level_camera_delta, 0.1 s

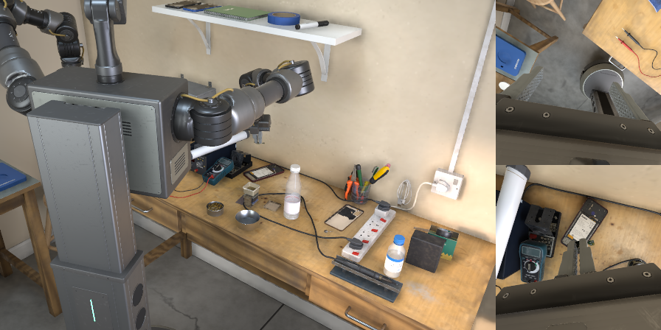R 61 775 1622, 14 92 36, 98 -8 -19, 6. L -628 630 1621, 0 100 0, 97 0 -25, 110. Base. Camera 950, 1 48 88, 100 -3 0

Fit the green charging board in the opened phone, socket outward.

R489521498493513510498 L500500500 B500500500
